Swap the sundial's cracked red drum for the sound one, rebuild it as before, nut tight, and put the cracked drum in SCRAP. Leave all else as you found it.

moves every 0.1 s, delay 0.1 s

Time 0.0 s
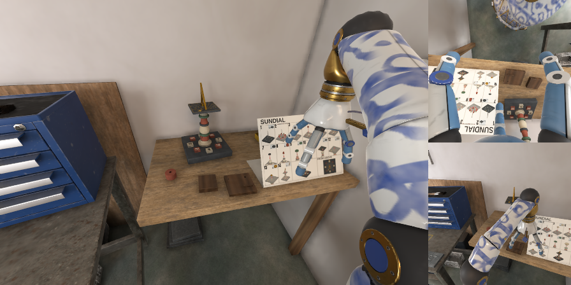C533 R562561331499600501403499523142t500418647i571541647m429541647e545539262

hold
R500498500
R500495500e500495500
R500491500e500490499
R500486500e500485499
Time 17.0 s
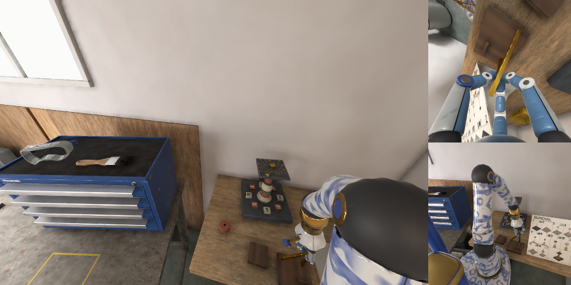C533 R587665315515598491528505596001t500486646i504504645m496504644e548542275

R502505500
R501501500500500500500
hold
hold
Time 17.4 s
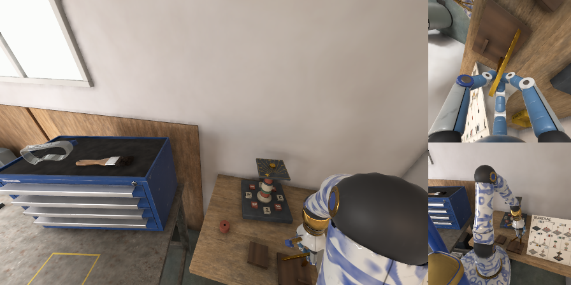C533 R588666316515598490528505596001t500486646i504504645m496504644e549543277

hold
R499500500
hold
Rt499515492i485486486
R500499500
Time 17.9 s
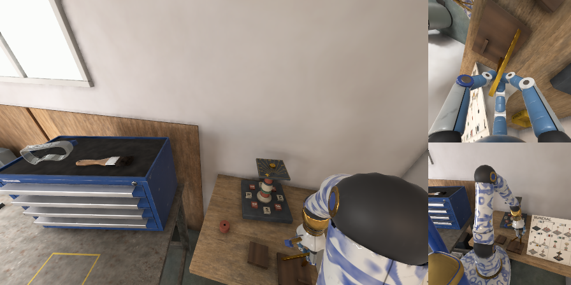C533 R587667316515598490528505596001t500486646i504504645m496504644e549543277

hold
hold
R501501500500502501500
R502502501501503502500i483490487m513491490
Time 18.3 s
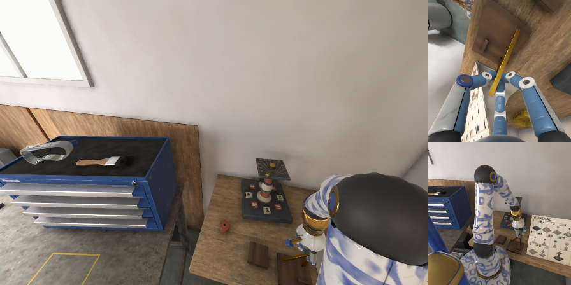C533 R588667316514598490529505596002t500485646i505503645m496504644e549543277

R502504501501502502500t499516492
R500506500t499516492
R500505499t499515492
R500504500t499515492
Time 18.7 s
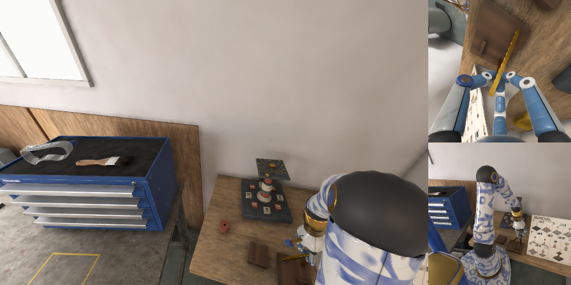C533 R588669316513599491530505595002t500485646i505504645m495504644e550544279

Rt499515492
Rt499515492
Rt499515492
Rt499515492
Rt499515492
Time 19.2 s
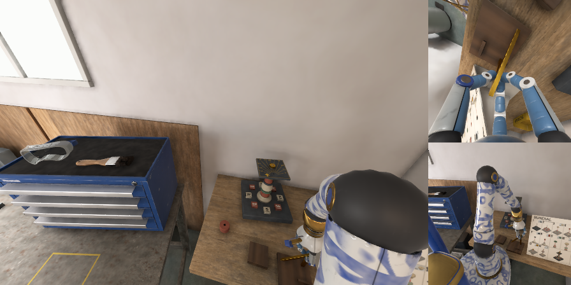C533 R588670316513599491530505595002t500486646i505504645m495504644e550544280

Rt499515492
Rt499515492
Rt499515492
Rt499515492
Rt499515492
R500501499t499512495i487492491m511493493
Rt500504498i495497497m504497498
R500502500t500499500i501500500m499500500
Rt500499500i501501500m499501500
Rt500498500i501501500m498501500
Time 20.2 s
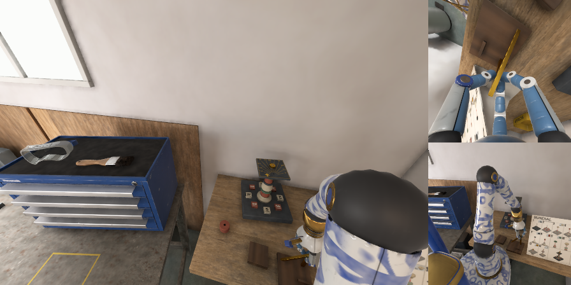C533 R588670316513599491530505595007t500483647i507505646m494505644e550544280

Rt500498500i501501500m498501500
Rt500495500i506503500m494503501
Rt500489499i513507500m488506501
Rt500487500i517509501m484508502
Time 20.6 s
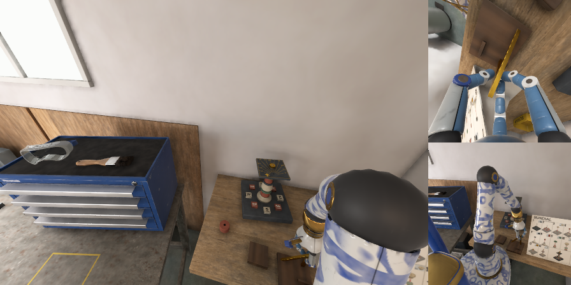C533 R588670316513599491530505595017t500478647i512508646m489508645e550544280

Rt500491500m486507502
Rt500497500
hold
Rm498501500
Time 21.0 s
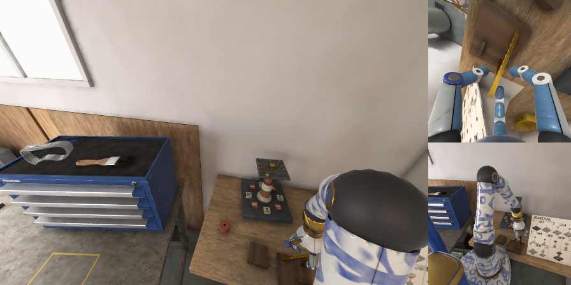C533 R588670316513599491530505595042t500470646i525515647m475515647e550544280

R500498500
R500490500
R500481500
R500475500
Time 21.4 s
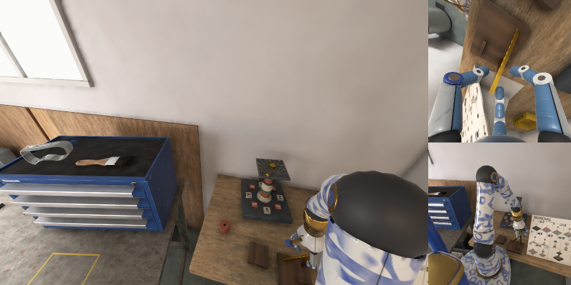C533 R588666316513599491530505595043t500470646i525515647m475515646e549543277

R499472501500502500500
R494465511500511500500
R488458522500522501500
R483455531501532501500
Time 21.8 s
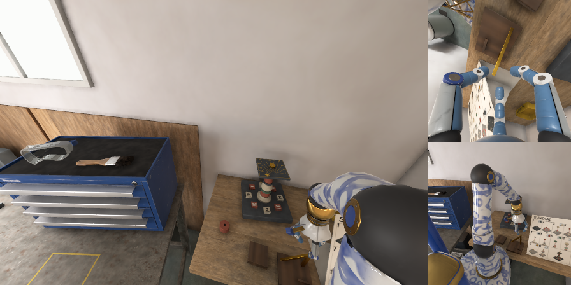C533 R585651320510599489545505589043t500470646i525515647m475515646e547541269

R482453536502540501500
R482455539503546501500
R482458540503549501500
R483462540503549501500
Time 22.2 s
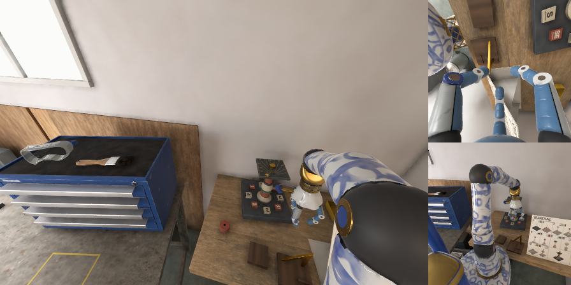C533 R577632336502599489590503544043t500470646i525515647m475515646e546542273

R484464540504550500500
R485467542504551499500
R486470544503550499500
R488474549503550498500
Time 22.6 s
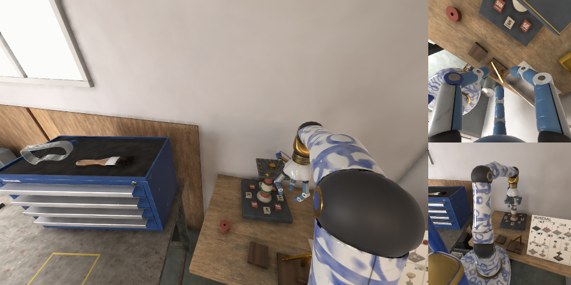C533 R571617354496600495596502473043t500470646i525515647m475515646e544545282

R490479553503550498500
R493488558502548497500
R497497562502547497500
R502511558502540497500
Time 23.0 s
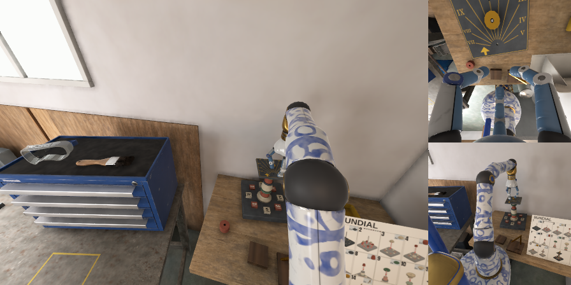C533 R568611378498600499555500417043t500470646i525515647m475515646e542557302

R507520549501532498500
R508520534501521499500
R506517521501512499500
R503509510
